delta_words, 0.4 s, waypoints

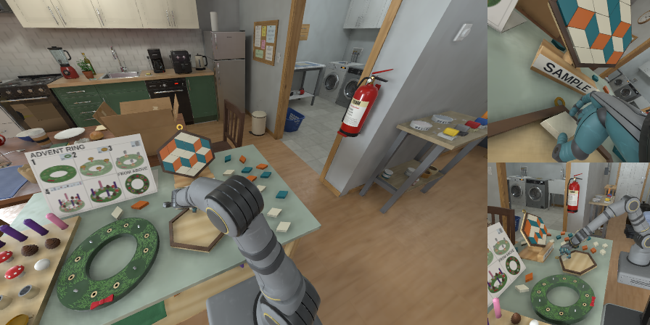R -211 622 458, -2 100 2, 12 -1 99, 21, tips 12 16 91, 14 61 91, 5 38 54. Base. Camera 1449, 0 63 78, 100 0 0

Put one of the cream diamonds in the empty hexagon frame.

R down 1 away 4 tipaway 0 close 15t499502499i501495498m500499501 B500500500
